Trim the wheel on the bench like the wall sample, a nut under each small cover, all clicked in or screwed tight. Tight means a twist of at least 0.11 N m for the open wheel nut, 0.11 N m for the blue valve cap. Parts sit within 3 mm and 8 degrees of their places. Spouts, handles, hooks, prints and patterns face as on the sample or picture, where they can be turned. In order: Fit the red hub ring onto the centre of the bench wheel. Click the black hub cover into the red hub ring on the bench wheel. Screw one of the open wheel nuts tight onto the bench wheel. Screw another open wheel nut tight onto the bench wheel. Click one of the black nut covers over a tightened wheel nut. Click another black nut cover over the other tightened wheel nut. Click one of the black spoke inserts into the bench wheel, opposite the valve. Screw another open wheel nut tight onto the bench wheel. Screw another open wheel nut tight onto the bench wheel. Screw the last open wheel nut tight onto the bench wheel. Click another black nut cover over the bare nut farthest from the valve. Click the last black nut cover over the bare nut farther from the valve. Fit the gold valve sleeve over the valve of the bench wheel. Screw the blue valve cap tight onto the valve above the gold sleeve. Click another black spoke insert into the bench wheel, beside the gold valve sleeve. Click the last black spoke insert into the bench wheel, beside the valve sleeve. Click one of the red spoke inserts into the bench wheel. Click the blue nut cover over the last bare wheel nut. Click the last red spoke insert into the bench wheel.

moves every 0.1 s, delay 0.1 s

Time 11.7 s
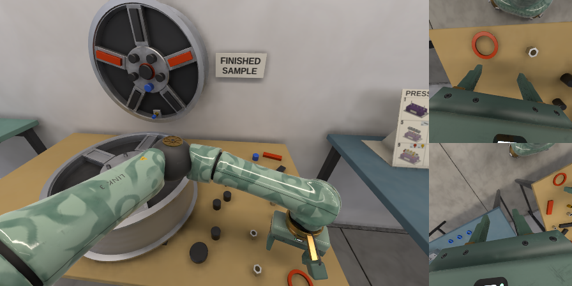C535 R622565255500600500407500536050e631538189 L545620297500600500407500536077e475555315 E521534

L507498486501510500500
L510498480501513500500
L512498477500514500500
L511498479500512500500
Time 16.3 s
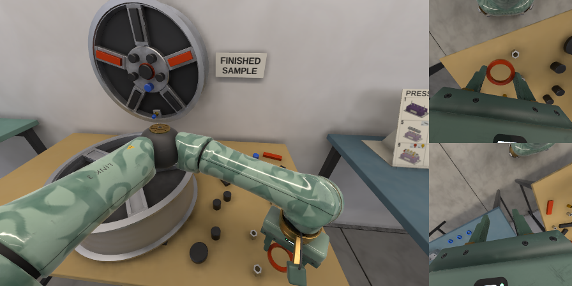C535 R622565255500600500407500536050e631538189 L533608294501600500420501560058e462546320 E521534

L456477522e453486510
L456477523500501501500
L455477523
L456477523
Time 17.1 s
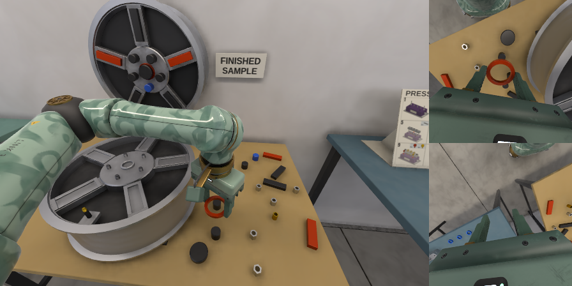C535 R622565255500600500407500536050e631538189 L495588314501600500421500562058e419535320 E521534

L454480523
L454483523
L453487524500501501500
L452491525
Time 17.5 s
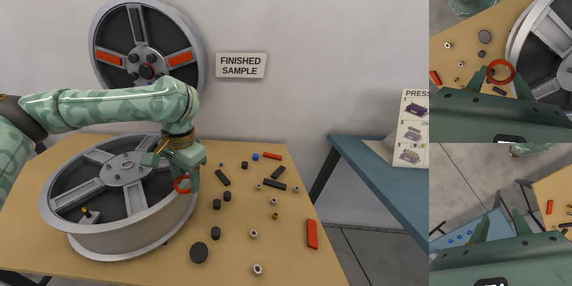C535 R622565255500600500407500536050e631538189 L475580324501600500422501563058e401534312 E521534

L451494525500501501500
L451497525
L451500525
L451501525501501500500
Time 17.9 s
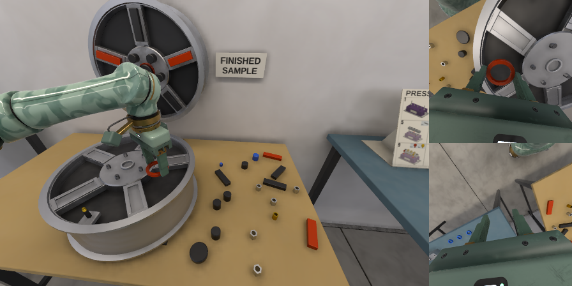C535 R622565255500600500407500536050e631538189 L454577335500600499423501564058e388537302 E521534

L452501525
L456502523500501501500
L462505520
L470509515
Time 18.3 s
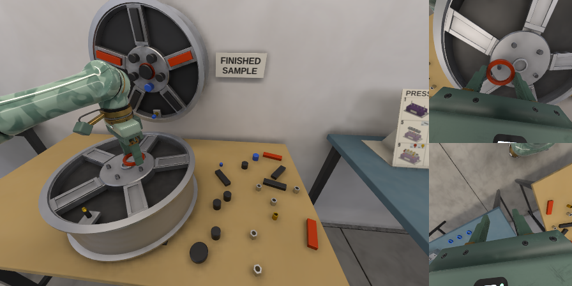C535 R622565255500600500407500536050e631538189 L434578345501600500424501565058e382539296 E521534

L478512510
L488511505
L496508501
L500504500
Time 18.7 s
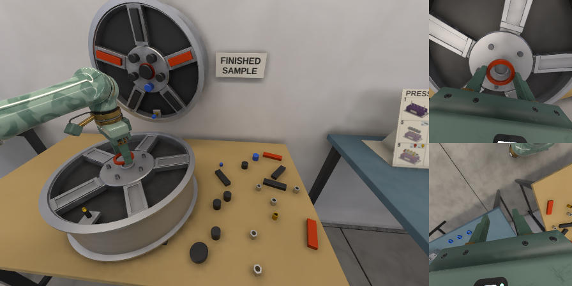C535 R622565255500600500407500536050e631538189 L426583349500600500424500565058e380541294 E521534

hold
hold
hold
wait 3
L500504501
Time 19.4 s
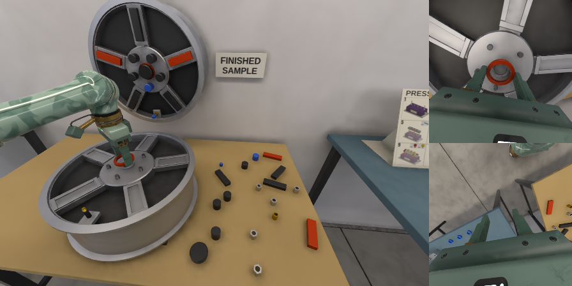C535 R622565255500600500407500536050e631538189 L426584349500600500424500565058e380541294 E521534

L501508502501501499500
L501508501
L500505500
L500502500
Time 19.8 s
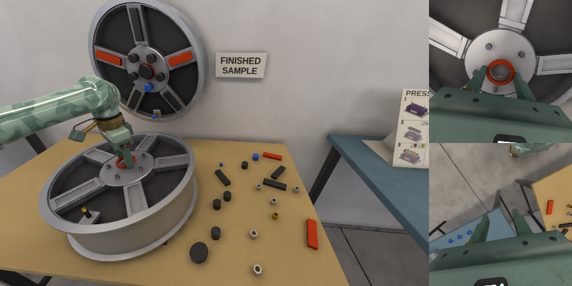C535 R622565255500600500407500536050e631538189 L427587349501600501425500566058e380542294 E521534

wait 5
L500499499
hold
hold
hold
hold
L500501500
L500502500
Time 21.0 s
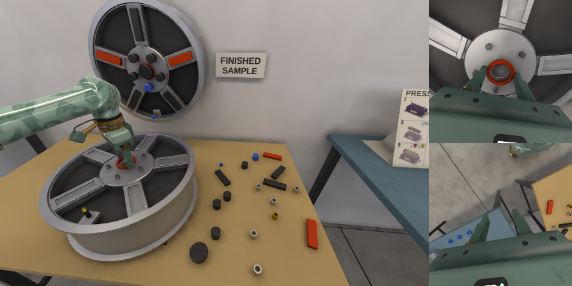C535 R622565255500600500407500536050e631538189 L427587349501600501425500566058e380542294 E521534

L500503499
L500504499
L500505500
L500505500
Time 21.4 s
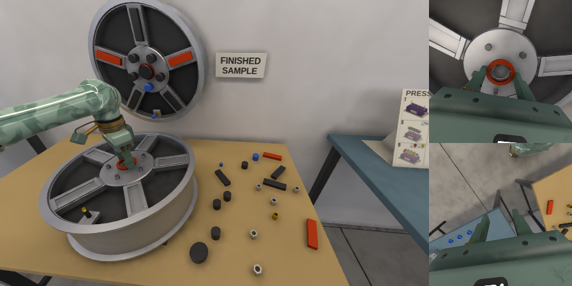C535 R622565255500600500407500536050e631538189 L427589350501600501425500566058e380543294 E521534

L500504499
hold
hold
hold
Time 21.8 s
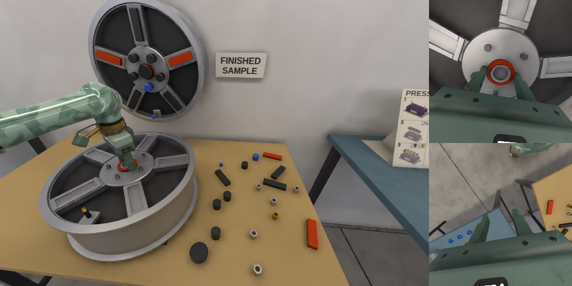C535 R622565255500600500407500536050e631538189 L427590349501600501425500566058e379543294 E521534

L499500500500500500510
hold
hold
hold
L501494499
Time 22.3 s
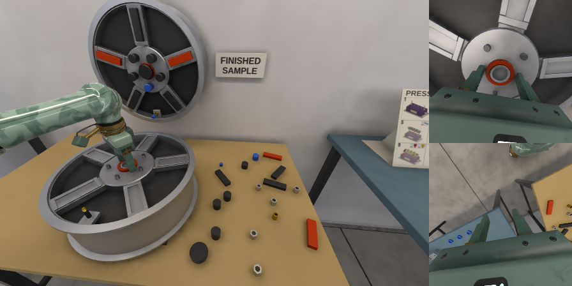C535 R622565255500600500407500536050e631538189 L426591350501600501425500566068e379543294 E521534

L501486499
L506478495
L516471486
L527474477
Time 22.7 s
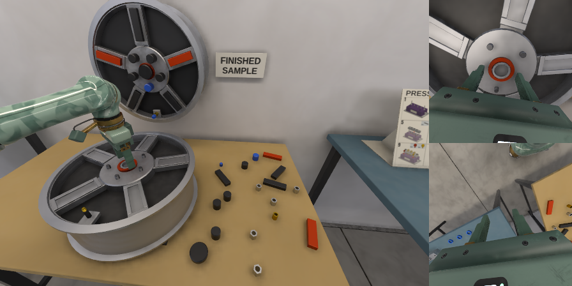C535 R622565255500600500407500536050e631538189 L429583348501600501425500566068e380541294 E521534

L536484471
L540492467
L541497466
L542500465
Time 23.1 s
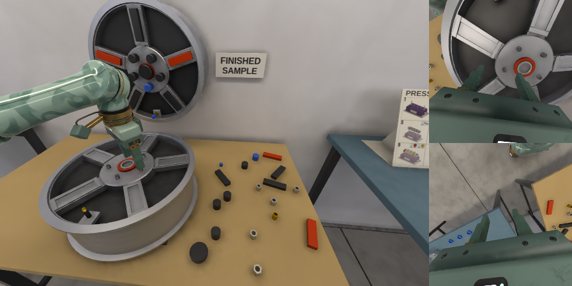C535 R622565255500600500407500536050e631538189 L445577335500600501425499566068e384538299 E521534

L542500465
L542501465
L542502464
L541507465
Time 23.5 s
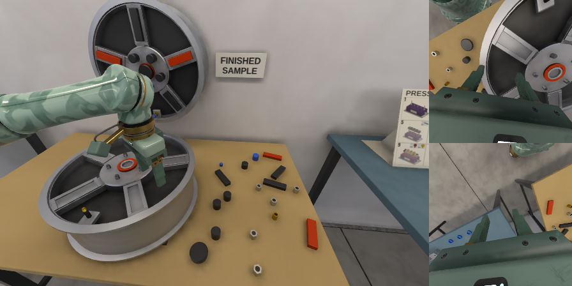C535 R622565255500600500407500536050e631538189 L463577320500600501425499566068e394534307 E521534

L539515467
L535526471
L530536475
L524543479500500499503
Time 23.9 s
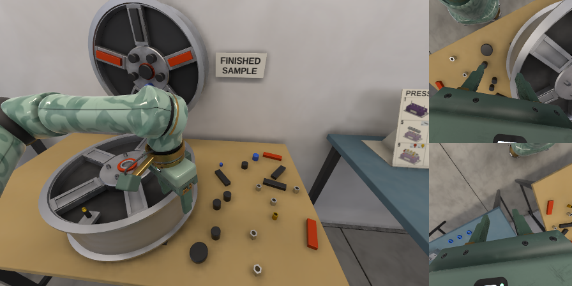C535 R622565255500600500407500536050e631538189 L479586307500600501425499566068e409536316 E521534

L518547483
L513547488
L509545491
L505539494
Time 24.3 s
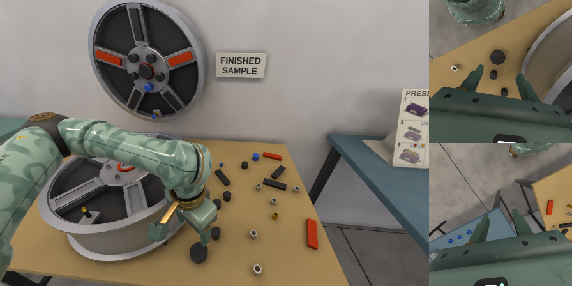C535 R622565255500600500407500536050e631538189 L487606301500600501425499566071e417549320 E521534

L502531498
L500523500
L498515500e496515496
L498507500
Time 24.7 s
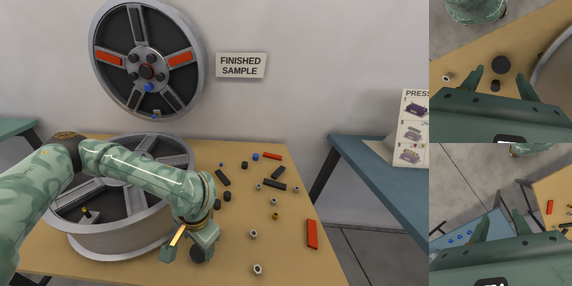C535 R622565255500600500407500536050e631538189 L488619300500600501425500566071e417558318 E521534

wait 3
L500500500
hold
L500500499
hold
hold
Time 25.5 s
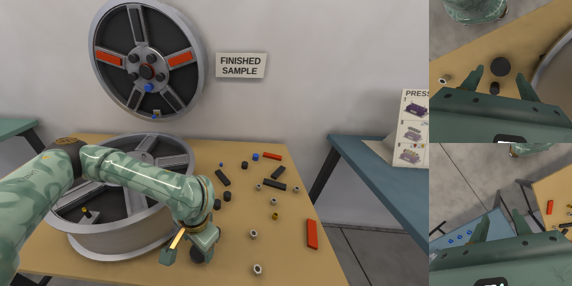C535 R622565255500600500407500536050e631538189 L487620300501600501424500566071e417559318 E521534

hold
L500507500
L501515501
L500517500
L500515500
